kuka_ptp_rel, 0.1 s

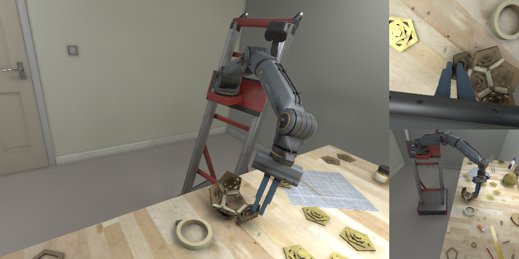R joints -51 65 48 -14 62 37, 592 603 58, 24 -6 -97, 32 -94 14, 11. Torso joints 724. Camera 1121 815 521, -66 -64 -39, -72 69 8

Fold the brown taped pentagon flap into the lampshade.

PTP_REL {A1 0.12, A2 -0.52, A3 0.87, A4 0.20, A5 -0.67, A6 0.46}
GRIP(8.6)
